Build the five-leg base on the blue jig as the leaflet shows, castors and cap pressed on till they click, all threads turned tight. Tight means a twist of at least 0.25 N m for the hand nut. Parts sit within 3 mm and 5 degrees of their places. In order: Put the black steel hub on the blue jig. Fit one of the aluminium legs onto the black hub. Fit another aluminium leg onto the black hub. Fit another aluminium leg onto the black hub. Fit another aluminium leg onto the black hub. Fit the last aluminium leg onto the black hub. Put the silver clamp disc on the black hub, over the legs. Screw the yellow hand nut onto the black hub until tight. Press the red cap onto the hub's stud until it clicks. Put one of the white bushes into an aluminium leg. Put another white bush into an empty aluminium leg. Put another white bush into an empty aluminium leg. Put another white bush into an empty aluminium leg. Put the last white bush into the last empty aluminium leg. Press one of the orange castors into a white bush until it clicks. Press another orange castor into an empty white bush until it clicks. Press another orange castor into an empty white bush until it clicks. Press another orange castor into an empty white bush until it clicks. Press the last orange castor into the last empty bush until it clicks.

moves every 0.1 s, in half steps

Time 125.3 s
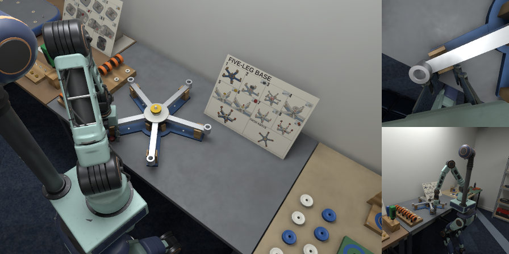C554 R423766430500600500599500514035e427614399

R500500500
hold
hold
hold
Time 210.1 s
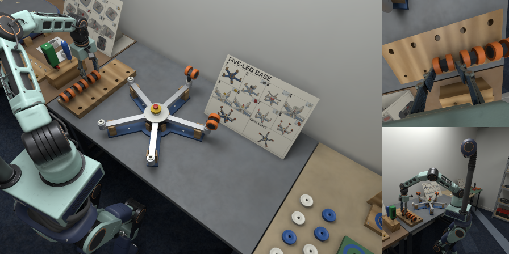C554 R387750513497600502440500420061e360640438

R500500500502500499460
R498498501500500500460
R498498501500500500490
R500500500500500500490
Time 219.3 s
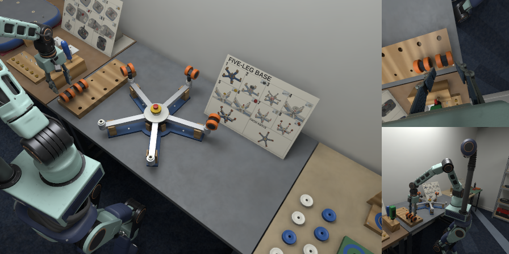C554 R363740482497600503439500420061e353618409

hold
hold
R500514500499500498500
R498528501497500500500
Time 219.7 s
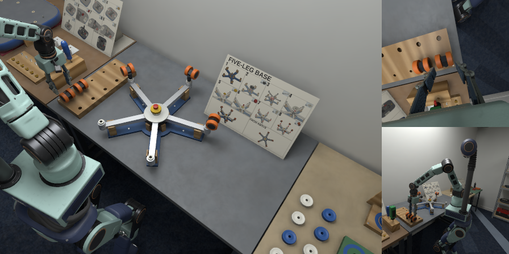C554 R363742482497600502439500420061e352619410

R500536503
R501536502
R500532500
R499524498
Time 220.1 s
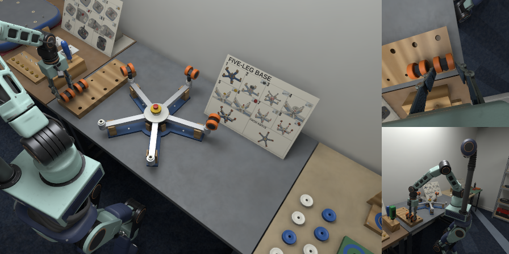C554 R363749482497600502439499420061e351622414

R502512499
hold
hold
R500500500500500500460
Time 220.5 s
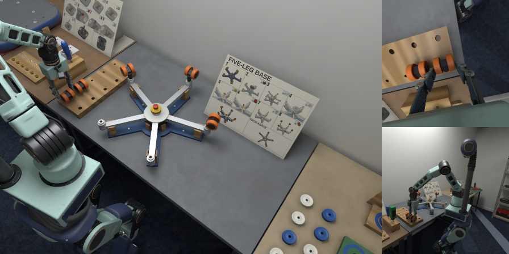C554 R363750482497600502439500420061e351623415

R500500500500500500460
R500500500500500500460
R500500500500500500460
R500500500500500500490
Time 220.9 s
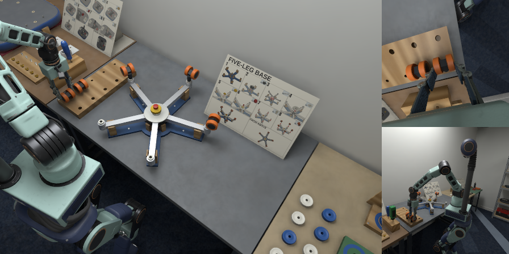C554 R363750482497600502440500420052e351623415

R500500500500500500490
R500500500500500500490
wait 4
Re507496502
Re532484509
Re551476514
R500500500e556476518
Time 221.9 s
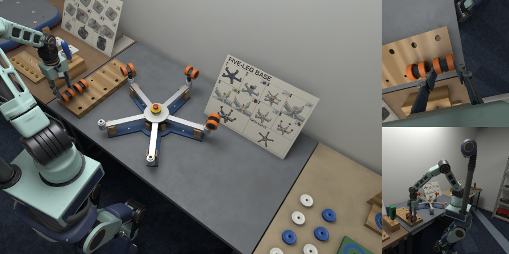C554 R363750482497600502440500420052e357620416

Re556478518
Re555482516
Re552486516
Re552490516
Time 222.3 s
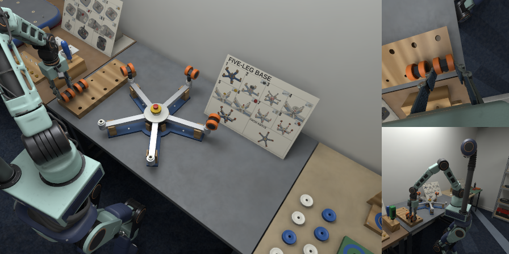C554 R363750482497600502439500420052e368616419

R498498501e549492515
Re549494515
R498488501e540490507
R500468500e527484489
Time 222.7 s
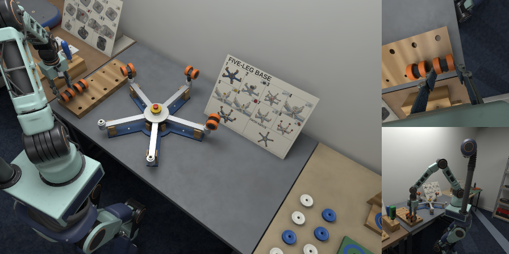C554 R363749482497600502439500420052e378615422

R499444498e518476471
R500422500
R514418489500502500500
R543430465499510498500
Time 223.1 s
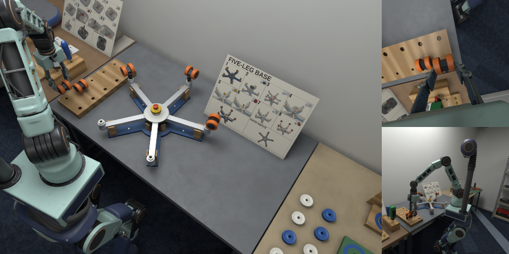C554 R364734481497600502439500421052e382608413

R571450441499518498500
R590466429499522498500
R598474421497524500500
R601478418497526500500
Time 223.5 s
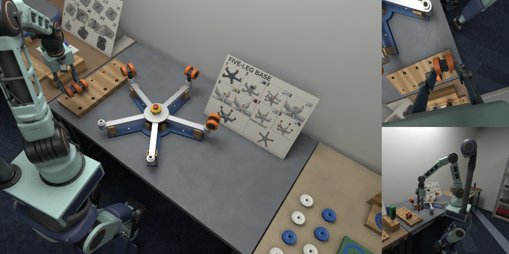C554 R382725466497600503427500431052e391599396

R599478419498526497500
R599478419498526497500
R601478428496526498500
R609478445496526498500
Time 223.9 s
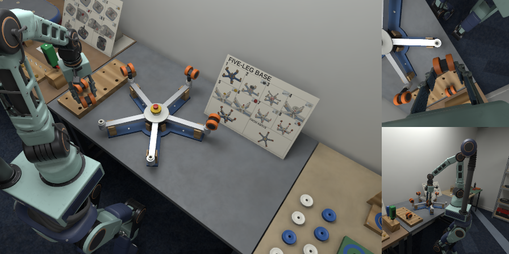C554 R401721450498600503416500445052e399595378

R614484461496524498500
R622494462498526497500
R630502454498526497500
R635504440498526497500
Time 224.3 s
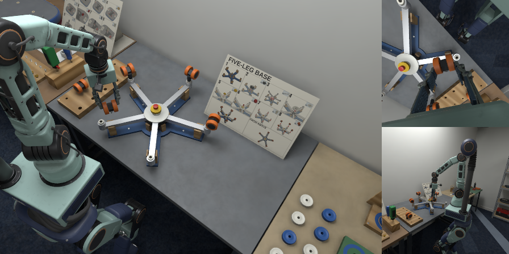C554 R430718438499600502407499464052e402595373

R631504425498526497500
R625504407498526497500
R614504396498526497500
R600502387498526497500
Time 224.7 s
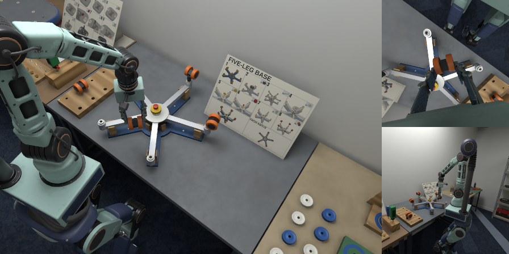C554 R456719419499600502401499483052e404595371

R580504384496526498500
R552506390496522498500
R531512411496518498500
R514522449496510498500
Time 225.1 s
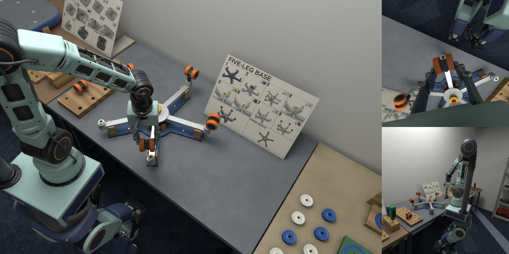C554 R467720398499600502400500498052e405595368

R507524482496504498500
R502514496
hold
hold
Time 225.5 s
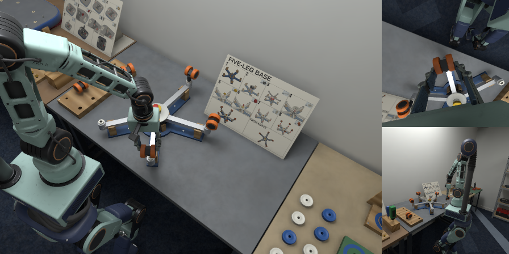C554 R468724393500600500400500502052e406595371

hold
R502506499500502500500
R502512499
R502514499
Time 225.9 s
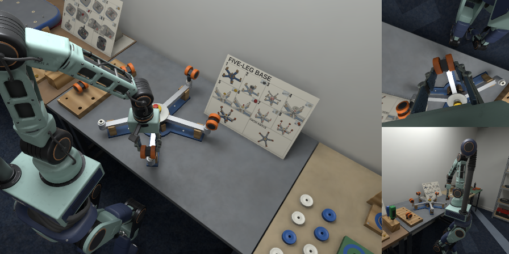C554 R468725393500600500400500503052e407596373

R500516500
R500518500
R500518500
R500518500
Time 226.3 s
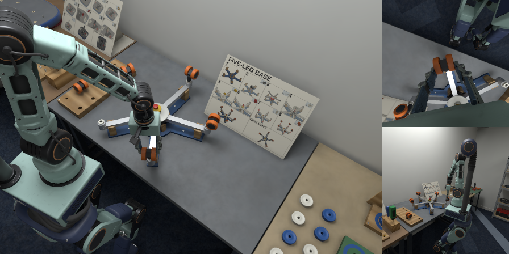C554 R468729393500600500400500503052e409596377

R500520500
R500518500
R500514500e505502524
R500512500
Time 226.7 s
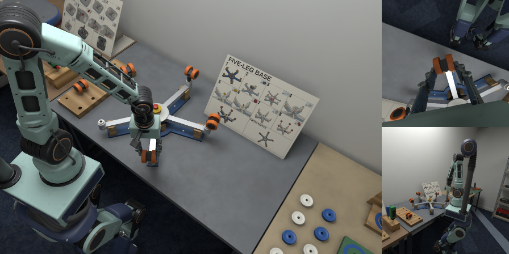C554 R468732393500600500400500503052e411597382

R500516500
hold
hold
R500508500
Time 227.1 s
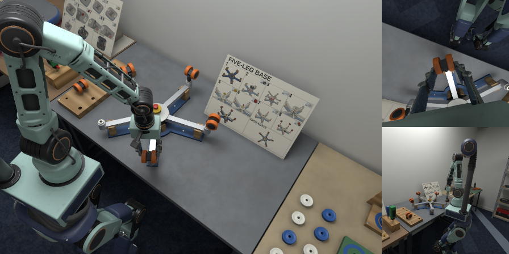C554 R468733393500600500400500503052e411597384

R501504502499500498510
R500504500499500498508
hold
R500500500
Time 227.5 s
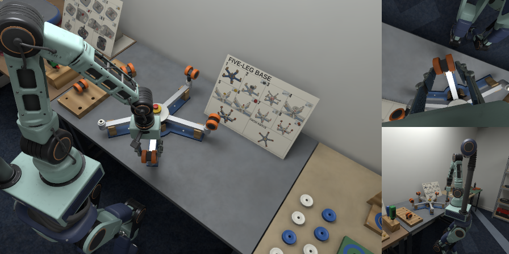C554 R468733393500600500400500503061e411597384

hold
hold
hold
R498478501
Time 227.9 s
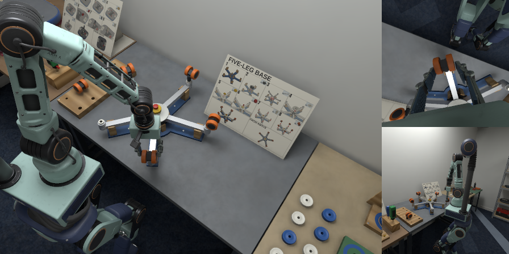C554 R468733393500600500400500503061e411597383

R498454504
R500434513501498502500
R496428528501494502500
R480454566500486500500
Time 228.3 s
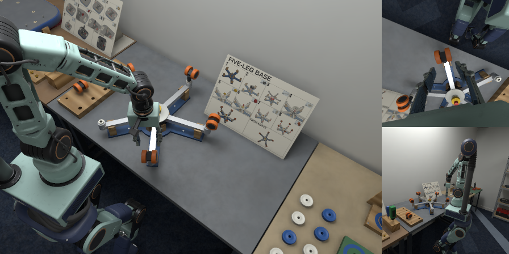C554 R468719398501600501400501499061e405595368

R459486601500480500500
R437508616500476500500
R416514614501476502500
R402514602501476502500
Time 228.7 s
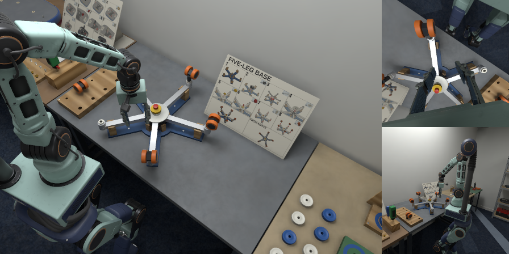C554 R453720422501600500402501482061e404595373

R393514594504474502500
R388516578504474502500
R387516566502476503500
R392514570502476503500
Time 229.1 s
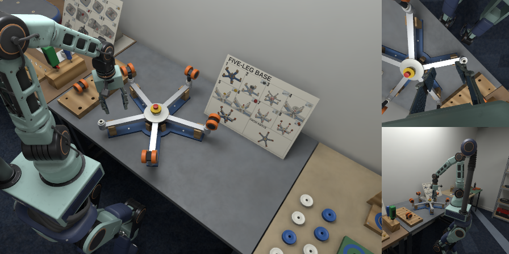C554 R430723440501600501407501464061e402595378

R401514575502474503500
R407514583502474503500
R407514593502474503500
R411514595502476503500
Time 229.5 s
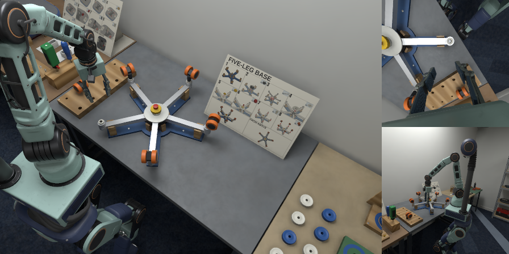C554 R410726459500600501416500446061e398598391

R411516595502474503500
R411516595504474502500e462528572
R413514594504476502500e459532569
R413514597502476503500
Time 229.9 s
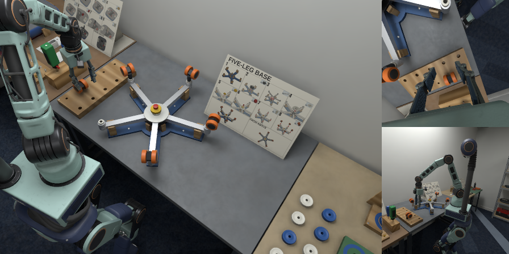C554 R391729480499600502427500432061e389604408

R416516594502476503500
R421524585504478502500
R436534568504482502500
R464538542501488502500
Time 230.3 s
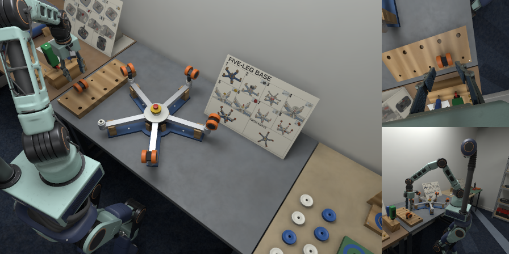C554 R377734496498600502437500422061e383614422

R486536518
R500520503
R502506499
hold
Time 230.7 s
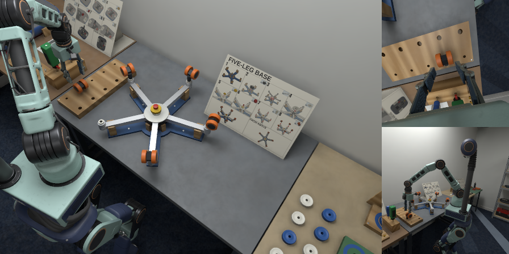C554 R375739498497600502439500421061e381617426

hold
R502516499
R500532497503498500500
R500540497
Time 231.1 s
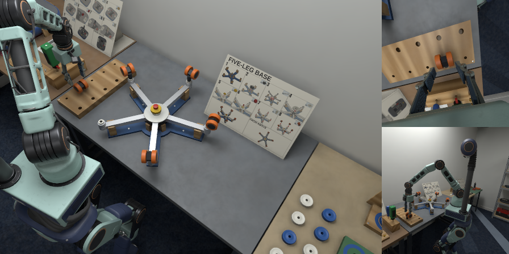C554 R375744498497600503440501420061e381618427

R499538498
R500534500
R500524500
R500512500
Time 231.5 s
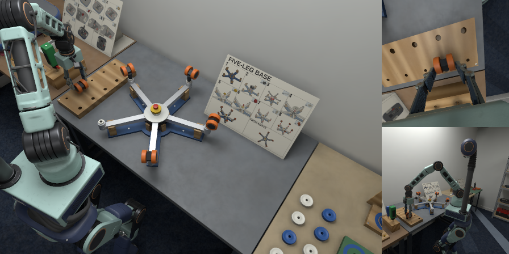C554 R375750497497600503440501420061e381621430

hold
hold
R500498500500500500460
R500498500500500500460
R500500500500500500460
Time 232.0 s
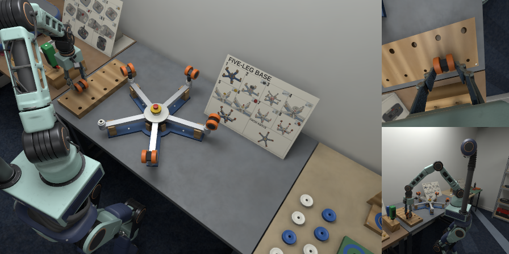C554 R375750497497600503440501420054e381621430

R500500500500500500460
R500500500500500500490
R500500500500500500490
R500500500500500500490
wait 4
